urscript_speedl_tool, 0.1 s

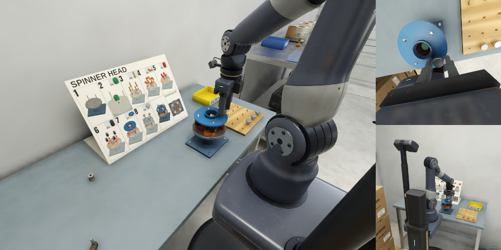R 142 352 579, 0 100 0, 60 0 80, 35. Base. Camera 1314, 2 60 80, 100 -3 0

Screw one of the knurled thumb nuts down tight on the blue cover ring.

speedl(in_tool([0.001, -0.003, 0.000, 0.01, 0.01, -2.21]), a=5)
rq_move(173)
set_base([0.000, 0.000, 0.00])
